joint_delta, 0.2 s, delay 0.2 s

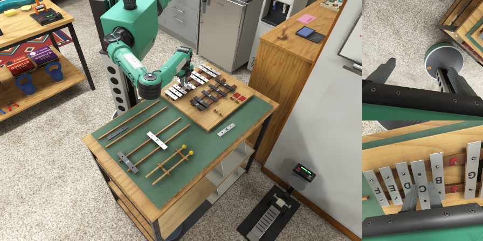R joints 93 41 -101 128 -94 82 -65, 426 -133 77, 1 0 -100, 46 89 0, 23. L joints 116 78 -86 122 -68 112 -132, 402 398 310, 0 0 -100, 0 -100 0, 110. Torso joints 608. Base. Camera 788 -1220 1054, -22 62 -76, 94 33 0

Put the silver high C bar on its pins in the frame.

R482500491499478487503490 B500500500
